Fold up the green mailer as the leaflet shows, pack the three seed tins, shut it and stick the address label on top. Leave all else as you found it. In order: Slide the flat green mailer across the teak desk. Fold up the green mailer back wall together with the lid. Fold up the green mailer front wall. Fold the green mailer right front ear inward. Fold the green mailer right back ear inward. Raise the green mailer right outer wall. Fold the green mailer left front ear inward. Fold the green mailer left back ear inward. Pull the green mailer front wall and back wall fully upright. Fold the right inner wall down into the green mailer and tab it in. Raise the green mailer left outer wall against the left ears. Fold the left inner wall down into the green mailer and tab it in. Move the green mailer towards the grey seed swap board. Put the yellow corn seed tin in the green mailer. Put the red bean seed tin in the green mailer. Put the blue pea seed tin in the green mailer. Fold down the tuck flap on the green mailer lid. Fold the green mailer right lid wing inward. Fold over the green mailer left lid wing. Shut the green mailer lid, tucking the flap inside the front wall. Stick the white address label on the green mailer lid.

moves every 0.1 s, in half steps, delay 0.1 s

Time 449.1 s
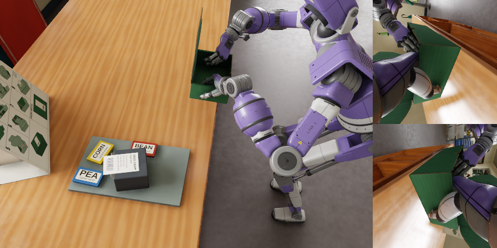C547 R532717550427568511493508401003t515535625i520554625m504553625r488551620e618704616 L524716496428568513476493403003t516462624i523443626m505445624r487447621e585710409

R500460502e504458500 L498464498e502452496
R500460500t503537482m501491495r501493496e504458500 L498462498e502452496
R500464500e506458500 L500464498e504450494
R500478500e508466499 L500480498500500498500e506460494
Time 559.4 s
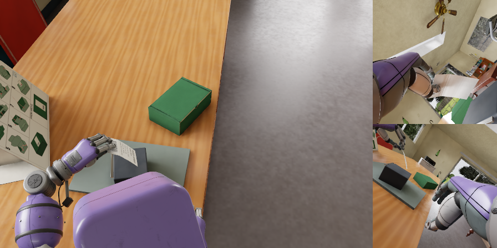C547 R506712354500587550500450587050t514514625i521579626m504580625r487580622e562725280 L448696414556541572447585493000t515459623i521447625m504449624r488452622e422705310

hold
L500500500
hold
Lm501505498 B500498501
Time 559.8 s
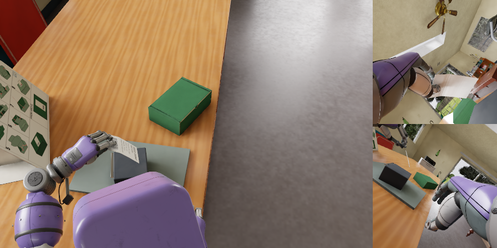C547 R506712354500587550500450587050t514514625i521579626m504580625r487580622e562725280 L449694414556541572448585493000t515459623i521447625m504449624r488452622e422705310

B501496503
B501493505
B501489508
B502486510
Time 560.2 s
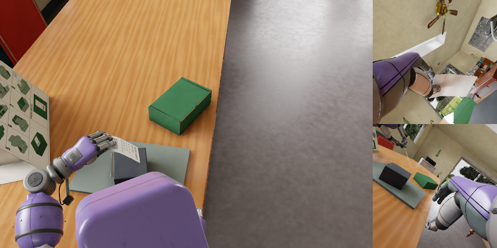C547 R507712354500587550500450587050t514514625i521579626m504580625r487580622e563725280 L449694414555540573448585492000t516459623i521447625m505449625r488452622e423705309

B502484512
B502481513
B503478515
B503476517
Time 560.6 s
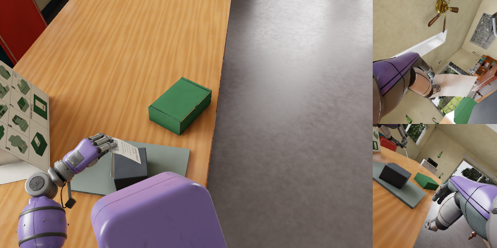C547 R510712354498587550496450586050t514514625i521579626m504580625r487580622e571725284 L450695412552540575448585490000t516459623i521447625m505449625r488452622e430705306

B504474519
B504471521
Lt499493498m500506497 B504469522
B504467524
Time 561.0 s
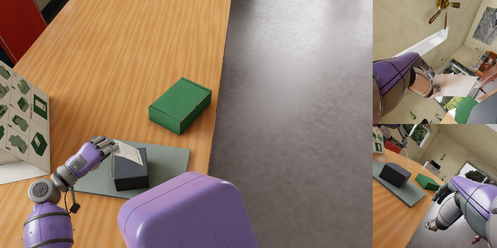C547 R516712355495587550491450586050t514514625i521579626m504580625r487580622e580725289 L452695409548540578449585487000t516459623i521447625m505449625r488452622e438705302

B505466525
B505464526
B505464526
B505463526
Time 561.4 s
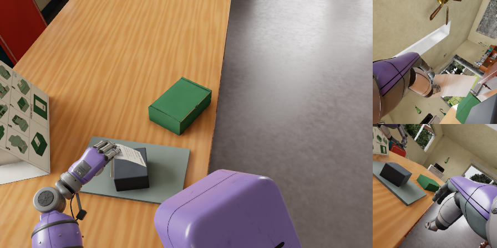C547 R522712357491587549484450585050t514514625i521579626m504580625r487580622e592725295 L454694405541540582450585483000t515459624i521447625m504450625r488452622e449705297

B506462527
B506462527
B505462528
B505461528
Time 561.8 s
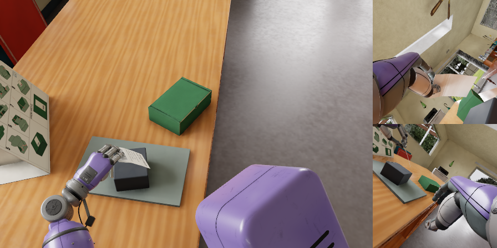C547 R529712359487587548477450584050t514514625i521579626m504580625r487580622e603725304 L457694402534540585452585479000t515459624i521447625m504450625r488452622e461705294

B506461528
B506462527
B505463527
B505464527
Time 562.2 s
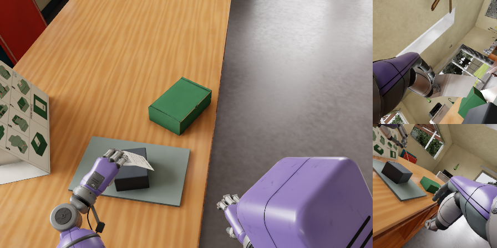C547 R534712362483587547471450582050t514514625i521579626m504580625r487580622e612725311 L460694399528540587453585476000t515459624i521447625m504450625r488452622e470705292

B505466525
B505466524
B504468522
B504470521
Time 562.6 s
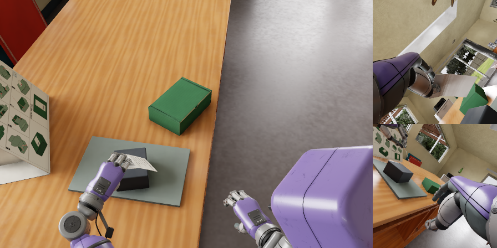C547 R540712365479587545464450579050t514514625i521579626m504580625r487580622e623725322 L463695396520540589456585472000t515459624i521447625m504450625r488452622e484705290

B504472520
B503474519
Lt500493498i499503499 B503477517
B503479515
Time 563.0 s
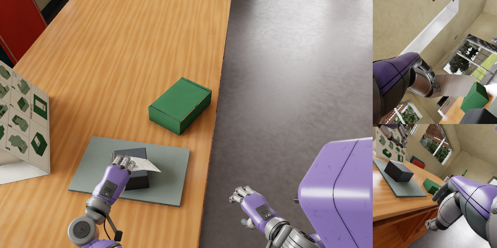C547 R545712368476587544459450576050t514514625i521579626m504580625r487580622e630725330 L466695394515541590457585469000t515459624i521447625m504450625r488452622e492705289

B502482513
B502485511
B502488509
B501491506
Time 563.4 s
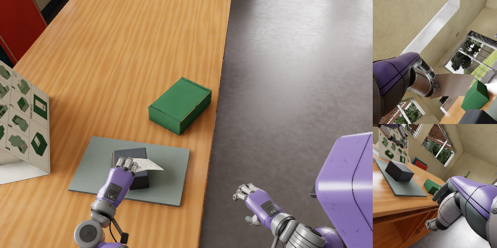C547 R547712370475587543457450575050t514514625i521579626m504580625r487580622e633725334 L467694393512540591458585467000t515459624i521446625m504450625r488452622e497705289

B500494504
B500497502
hold
B501498501
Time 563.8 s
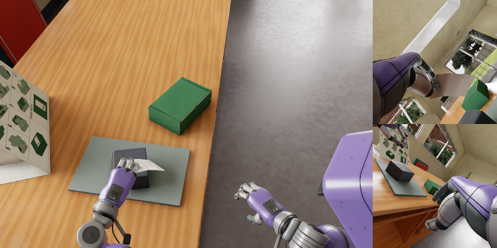C547 R548712370474587543456450574050t514514625i521579626m504580625r487580622e634725336 L468694392510540591459585467000t515459624i521446625m504450625r488452622e499705289

B503496503
B504493504
L500500502 B505491504
B505490505
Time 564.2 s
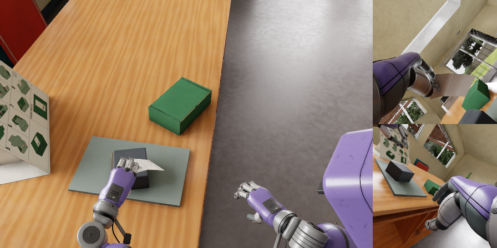C547 R548712371474587543455450574050t514514625i521579626m504580625r487580622e635725337 L468694393510540591459585467000t515459624i521446625m504450625r488452622e500705290

B507488507
B508486508
B509484509
B510482509
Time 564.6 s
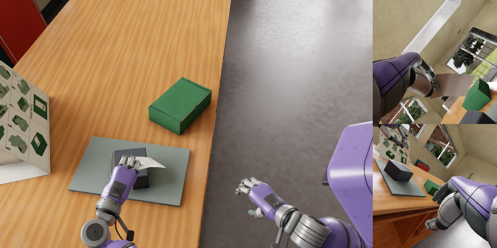C547 R550712376473587542453450573050t514514625i521579626m504580625r487580622e637725345 L469694395508540591460585466000t515459624i521446625m504450625r488452622e504705294

B511480510
B512479512
B513477513
B514476513
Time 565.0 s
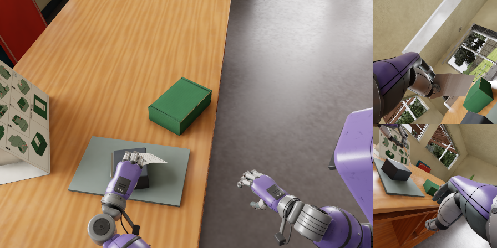C547 R552712382472587541451450572050t514514625i521579626m504580625r487580622e640725352 L471694399505540591461585465000t515459624i521446625m504450625r488452622e507705298

B515474514
B516472515
B517470516
B518469517
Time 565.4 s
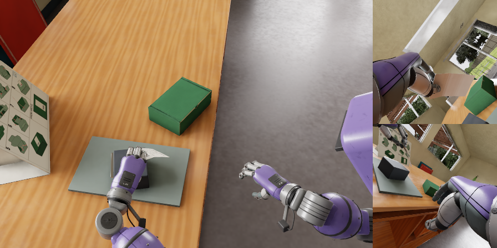C547 R555712391470587540448450569050t514514625i521579626m504580625r487580622e645725368 L472694404501540591463585463000t515459624i521446625m504450625r488452622e515705306

B518468518
B519467518
B520466518
B520465519
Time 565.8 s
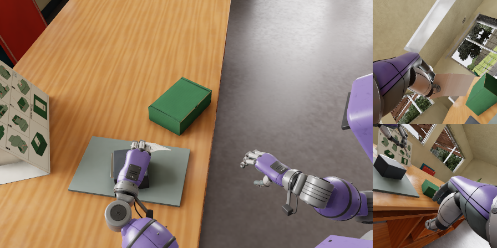C547 R557712402468587538444450566050t514514625i521579626m504580625r487580622e648725384 L474694410496540591465585461000t515459624i521446625m504450625r488452622e523705315

B521464520
B522463520
B521463520
B522462521
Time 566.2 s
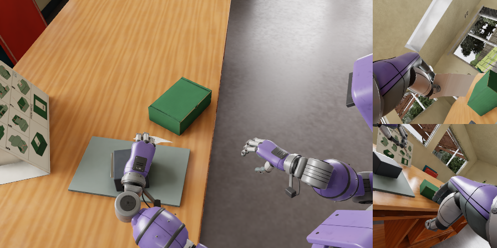C547 R559712413466587536441450563050t514514625i521579626m504580625r487580622e651725397 L476694417491540591467585459000t515459624i521446625m504450625r488452622e528705323

B523461522
B523461521
B523461521
B522461521
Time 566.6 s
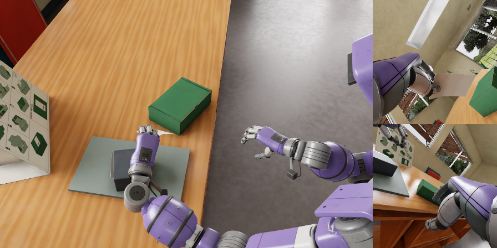C547 R561712426463587534437450559050t514514625i521579626m504580625r487580622e653725416 L477694425485540590470585457000t515459624i521446625m504450625r488452622e536705334

B523460522
B523460522
B523460522
B523461521
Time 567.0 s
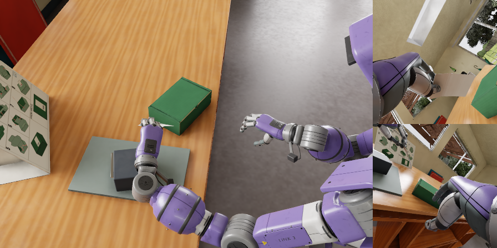C547 R562712439461587532433450555050t514514625i521579626m504580625r487580622e654725436 L479694433479540589473585455000t515459624i521446625m504450625r488452622e543705346

B523461521
B523461521
B523461522
B522462521
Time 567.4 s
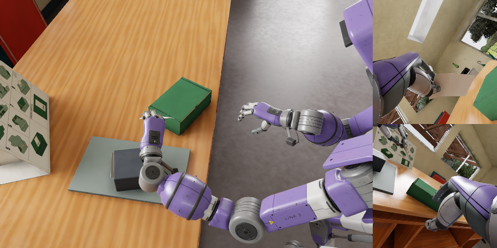C547 R561712453459587529430450550050t514514625i521579626m504580625r487580622e654725455 L479694441473540587476585453000t515459624i521446625m504450625r488452622e549705359

B521463520
Lt499494497i500505498m500504497 B521464520
B520465519
B520466518
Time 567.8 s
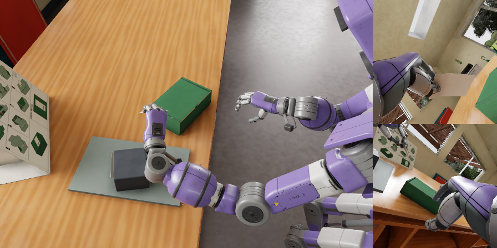C547 R560712467457587526426450545050t514514625i521579626m504580625r487580622e652725478 L479694449467540585479585452000t515459623i521446625m504450624r488452622e555705374

B519467518
B519467518
B518469517
B517470516
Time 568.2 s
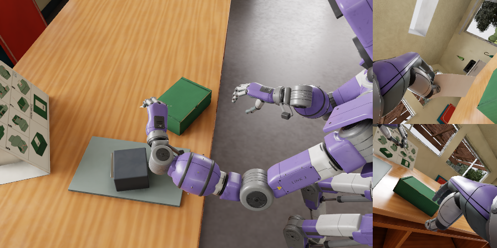C547 R559712478456587524424450541050t514514625i521579626m504580625r487580622e650725494 L478694456462540583482585451000t515460623i521447625m504450624r488452622e558705385

B516472515
B515474514
B514475514
B513476513
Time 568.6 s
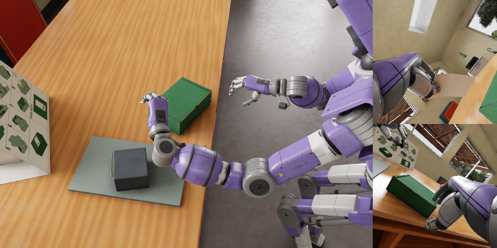C547 R557712487455587522422450538050t514514625i521579626m504580625r487580622e648725505 L478694461459540582484585450000t515460623i521447625m504450624r488452622e560705392

B512478512
B511480511
B511482510
B510484509
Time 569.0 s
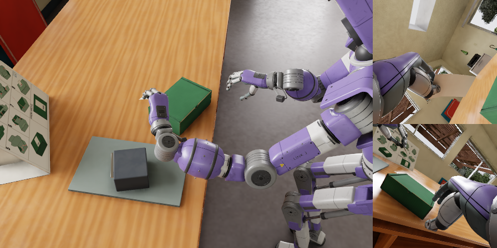C547 R555712495454587520421450535050t514514625i521579626m504580625r487580622e645725517 L477694466456540580486585449000t515460623i521447625m504450624r488452622e562705401

B509485508
B507487507
B506489506
B505491505
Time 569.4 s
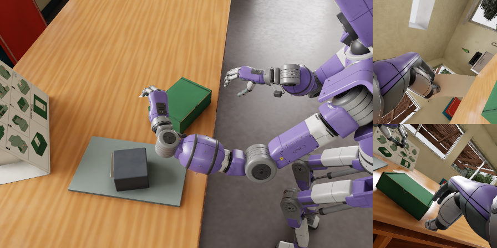C547 R554712499454587519420450533050t514514625i521579626m504580625r487580622e643725523 L476694468454541579487585449000t515460623i521447625m504450624r488452622e563705404

B504493503
B502495502
hold
B501499501
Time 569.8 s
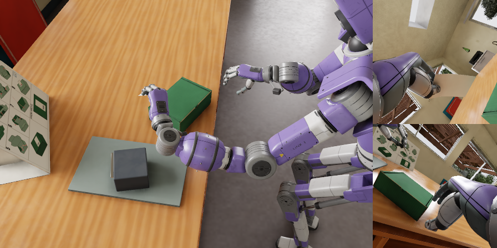C547 R553712502453587518420450532050t514514625i521579626m504580625r487580622e643725526 L476694470453541578488585449000t515460623i521447625m504450624r488452622e564705407

hold
hold
hold
hold
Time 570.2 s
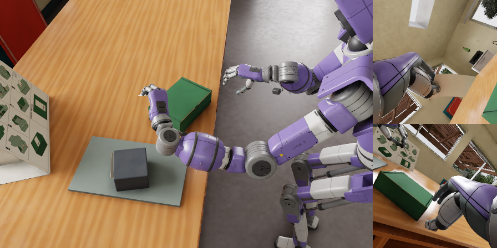C547 R553712502453587518420450532050t514514625i521579626m504580625r487580622e642725526 L476695470453541578488585449000t515460623i521447625m504450624r488452622e563705407

hold
R489498507500494496500t501501499i500498499m500499500r500499500 L507498508494490496500
R479496514501486492500t501505499i500495499m500495500r500495500 L515496515488482495500
R477496516501484490500t500505500i500495500 L522494518487478493500
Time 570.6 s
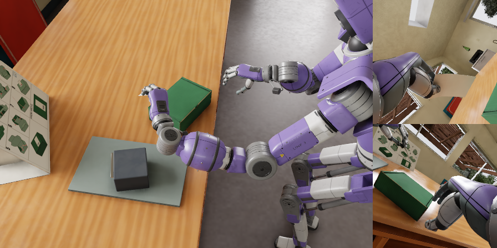C547 R551712502455587517417452529049t515515624i521578625m504579625r487580622e641724529 L477694471450544574492583445000t515460623i521447625m504450624r488452622e566708404

R477498516501484490500t500504500i500496500m500495500r500495500 L522492518487478493500
R475496514501484490500t500504500i500496500m500496500r500495500 L520494519487478493500
R475496514501484492500i500499500m500499500 L520494519488478495500t500492498i500505498
R475496516499484492500t501514497i500492499m500497499r500498500 L522494520488478495500t500493498i500504499
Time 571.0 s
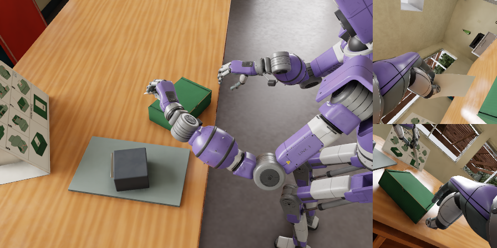C547 R547711505459590513412457519038t515520624i521573625m504573625r487574622e637721533 L480694474442553562504578438000t515460623i521447625m504450624r488452622e570709398

R477496516499484490500t500499500i500501500m499500500 L522494522487480493500t500492498
R475496516501484490500t501509498i500494499m500496499 L522492522487478493500t500490497i499506498m500505498
R475496516501484490500t499495502i500502501m500500501 L520492521488478495500t500489496i499507497m500506497
R475496514501482490500i500502501 L520496521488476495500t500491497i499506497m501505497
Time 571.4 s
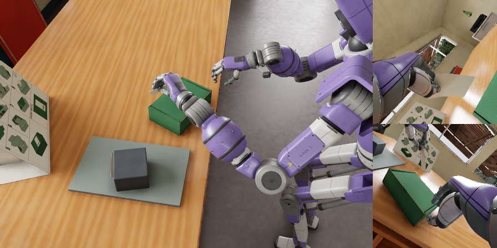C547 R541711509466593509407465507026t516528623i521568625m504570624r487572622e632715539 L486692479435562544520570432000t515459624i521446625m504450624r488452622e572710398

R475496514499484492500t499494501 L518496521488476495500t500493497i500505498
R475498514499484492500e482474524 L520496521490476497500t500492497i500506498m501505497
R475496516501484492500 L522496522490474499500t500490496i500507497m500506496
R477496516501484490500 L524500524490474499500t499492497i500506498m500506497
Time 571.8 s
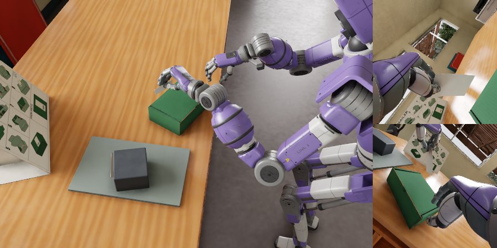C547 R536710512471596505404472494034t515522624i521571626m504571626r487572622e627710544 L490691482430566527534564431000t515459623i521447625m504450624r488452622e575717412

R475496514501484490500 L528500528492474501500t499493498i499504499m500505498
R475496514501484492500 L528500528494474504500t500491497i499505498e525516558
R475496514501484492500 L528500530496474506500t500489496i499506497m500505497e522512544
R475496514499484490500 L530504530497474508500t500488496i500507497e521510538
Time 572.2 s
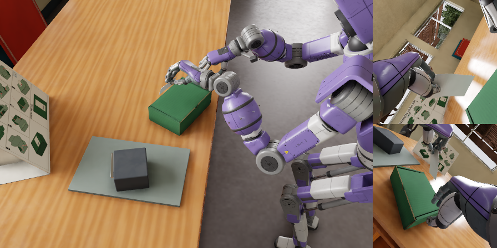C547 R531709515478598503404479482034t515522624i521571626m504571626r487572622e622704546 L496691488426566509547561436000t515459624i521447625m504450624r488452622e581720424

R475498514499484490500 L530504530497474508500i500508497m501506497r500501500e521508534
R475496514501484490500 L532504530499476512500e523508532
R477496514501484492500 L530506530501478514500e522508526
R475496514501484492500 L532510530501478514500e518506525
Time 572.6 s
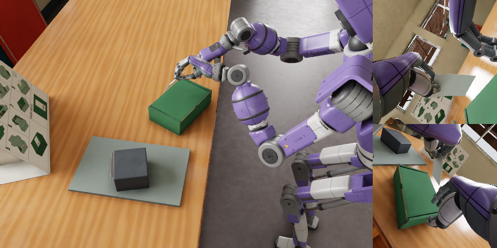C547 R526709518486599501406487470034t515522624i521571626m504571626r487572622e617698547 L503692493421560495553565445000t515459624i522447625m504450625r488452622e586722431

R475496514501484492500 L530512528501478516500e514504519
R475498512501484490500 L528516526502482520500i499507498m501507496e509504507
R475498514501484490500 L526522522502488522500e504502494
R475496514501486492500 L517528513502498524500e494502470
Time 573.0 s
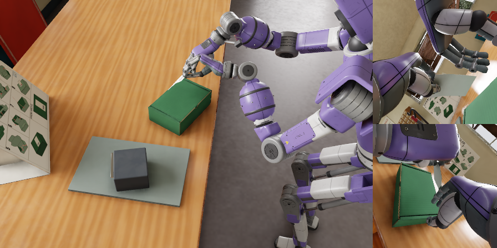C547 R521708521492600500409493460034t515522624i521571626m504571626r487572622e612692546 L509694499416551485552571453000t515459624i522447625m504450625r488453622e588723434

R475496514501486492500 L508534505502506526500e486500451
R475498514501484490500 L504538500502510524500t499491497i499505498e492502448
R477498512501484490500 L502536498502512522500t499493497i499504498m499506497e507506461
R487498507 L502522498e510506479
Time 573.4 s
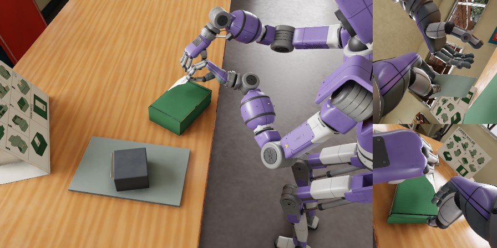C547 R515708524500600500415501448034t515522624i521571626m504571626r487572622e603681543 L511701500406533488535582454000t516459624i522447625m505450624r488453622e587724423

L500506498500502504500m500505497e506502494
hold
hold
hold
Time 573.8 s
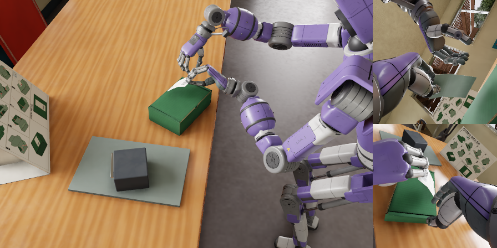C547 R514707525502600501416502446034t515522624i521571626m504571626r487572622e602680542 L511703500405529491530583453000t515460624i521447625m504451624r488453622e588724422

hold
R498504496 L500518500
R494506494 L502534500500502500500
R493506492 L504536498
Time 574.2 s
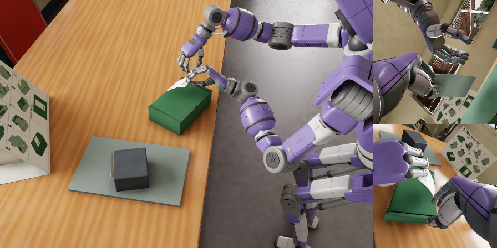C547 R514708525502600501416502446034t515522624i521571626m504571626r487572622e602680542 L511706500405530491530583453000t515460624i521447625m505450624r488453622e589724422

R493504492 L504530496
R493506492 L508524495
R493506492 L509522493
R495504492 L509522493
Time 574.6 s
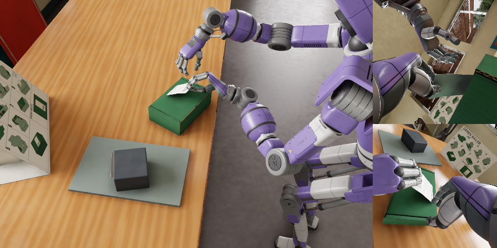C547 R512709523502600501416502446034t515522624i521571626m504571626r487572622e601680541 L512711499405529491530583453000t515460624i521447625m505450624r488453622e590725420

R495504492 L509524493
R493506492 L509522493
R493506492 L509522491
R493506492 L509522491
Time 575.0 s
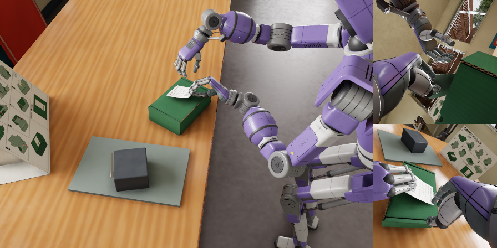C547 R511710521502600501416502446034t515522624i521571626m504571626r487572622e600680539 L514717498405530492530583453000t515460624i521447625m505450624r488453622e592726418

R491506489 L509522493
R475512464
R457520439e468468452 L502504500
R457526437e468460450
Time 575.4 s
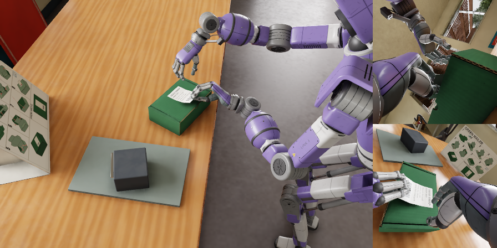C547 R507713515502600500416502446034t515522624i521571626m504571626r487572622e596676532 L516720497405529491530583453000t515460624i521447625m505450624r488453622e593727417

R464530451e474464452
R478532472e483478465
R489532487e492492479
R496528494e497500488
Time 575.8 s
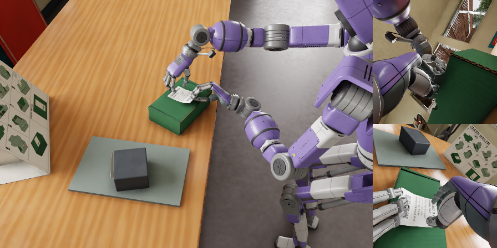C547 R500719507502600501416502446034t515522624i521571626m504571626r487572622e592671525 L516720497405530491530583453000t515460624i521447625m505450624r488453622e594727417

R498522498e500502494
R500520502e498504496
R502524504e500504496
R502526504e500506496 Lt500490497i499506498
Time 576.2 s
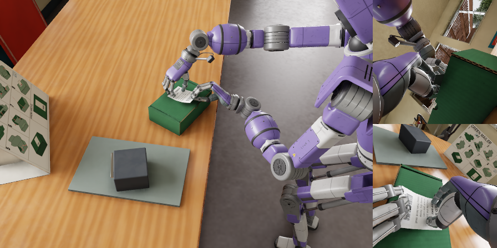C547 R499722506501600500416501446033t515522624i521570625m504570625r487572622e591670523 L516720497405529491530583453000t516460624i521447625m505451624r488453622e593727417

Lt500489496i499507497
Ri500503501m500503501 Lt500487496i499508497m500506497
Rt501501501
Ri500504500 Lt500491497i500506498m500505498
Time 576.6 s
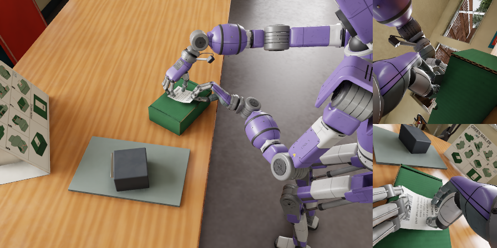C547 R499722506500600500416501446033t515521624i521569625m504570625r487572622e591670523 L516720497405529491530583453000t516459624i521447625m504450624r488453622e593727417

Rt501502500m500503501 Lt500497499i500502499m500502499
Rt501501500i500504500m500503501 Lt500501500i500499500m500500499r500499500
Lt500502500m500499500r500498500
Ri500503501m499503502 L498500500t500502500i500498500m500498500r500497500
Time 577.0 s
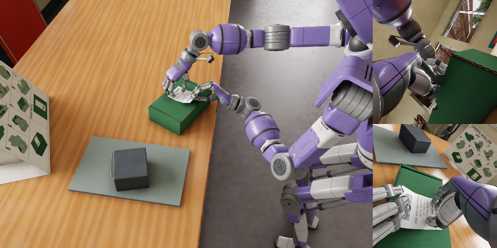C547 R499722506501600501416501446034t515522624i521571625m504571624r487572622e591670523 L516720497405529491530583453000t516461624i521446625m504450624r488452622e593727417

Lt499502499i500497500m501497500r500497500
Lt499506499i500494500m501492500r500493500
Rm499504502 Lt498509499i500493500m500490500r500487500
Lt498509500i500494500m500491501r500489500
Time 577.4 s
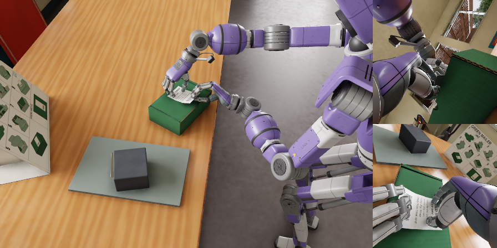C547 R499722506500600501416501446034t515522624i521571625m504570625r487572622e591670523 L516720497405529492530583453007t517465624i521442625m505444624r488446622e593727417

Ri500504501 Lt497509501r500493500
Rt501502500 Lt497509501
Rm500505502 Lt497509501
Lt497509501m499500500
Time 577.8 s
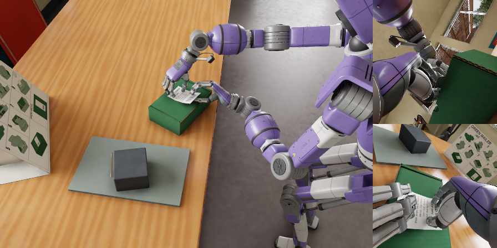C547 R499722506500600500416501446034t515522624i521571625m504571625r487572622e591670523 L516719497405529492530583453016t516468623i521437625m505437625r488437622e593727417

Ri500504501 Lt497510501
L498506498
L498506498t497510502
Lt497510502
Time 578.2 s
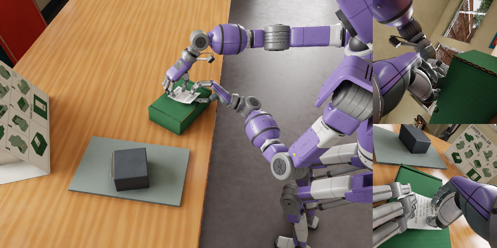C547 R499722506500600500416500446034t515522624i521571625m504571625r487572622e591670523 L516719497405529492530583453017t515469623i521437625m504437625r488436622e593727417

Rm500505502 L498506498
Rt500501501 L500506496
L505506492
L511506489t500506501
